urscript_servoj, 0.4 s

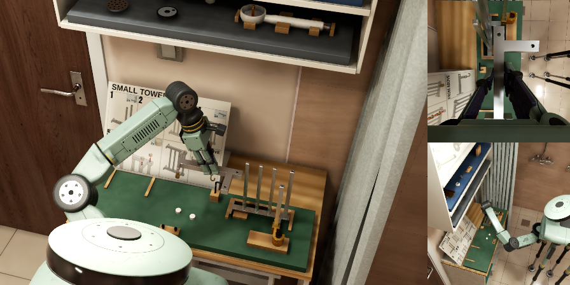R joints -57 114 66 90 49 98 44, 690 -35 258, -1 -34 -94, -100 3 0, 20. Torso joints 607. Base. Camera -354 -265 1375, 71 15 -69, 22 -97 1
servoj([-0.9864, 1.9896, 1.1600, 1.5693, 0.8615, 1.7063, 0.7722])
rq_move(213)
set_torso([0.607])
set_base([0.000, 0.000, 0.0000])

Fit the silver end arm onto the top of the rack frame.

servoj([-0.6965, 2.0162, 1.1277, 1.4666, 0.9235, 1.7224, 0.5629])
rq_move(255)
